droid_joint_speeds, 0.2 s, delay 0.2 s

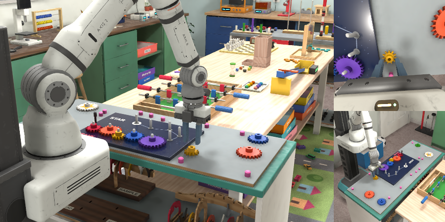R joints 25 40 116 1 24 -25, 491 -197 64, 0 0 -100, 0 -100 0, 33. Torso joints 535. Base. Camera -703 -770 637, 82 46 -34, 49 -87 0

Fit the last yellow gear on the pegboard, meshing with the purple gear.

[0.00, 0.00, 0.00, 0.00, 0.00, 0.00, 0.70, 0.000, 0.000, 0.000, 0.00]
